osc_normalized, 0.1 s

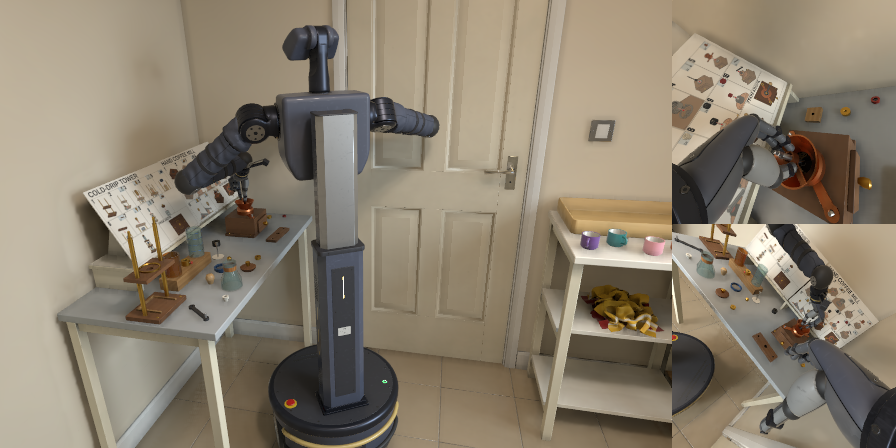R 360 -111 1047, 0 0 -100, 18 98 0, 96, tips 15 -12 123, 21 106 124, 4 106 125, -13 107 122, -28 104 102. L 517 245 919, 2 2 -100, -98 -18 -2, 13, tips 16 -30 125, 25 -59 126, 6 -57 126, -10 -43 56, -22 -42 51. Base. Camera -1478 403 1541, 89 -26 -36, -29 -96 -3

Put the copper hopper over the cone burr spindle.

[0.000, 0.000, 0.000, 0.000, 0.000, 0.000, -1.00, 0.000, 0.000, 0.000, 0.000, 0.000, 0.000, 0.000, 0.000, 0.000, 0.000, 0.000, 0.000, 0.000, 0.000, 0.000, 0.000, 0.000, 0.000, 0.000, 0.000, 0.000, 0.65, 0.000, 0.009, -0.002, 0.001, -0.010, -0.002, 0.000, -0.009, -0.001, 0.000, 0.000, 0.000, 0.000, 0.000, 0.000, 0.000, 0.000, 0.000]
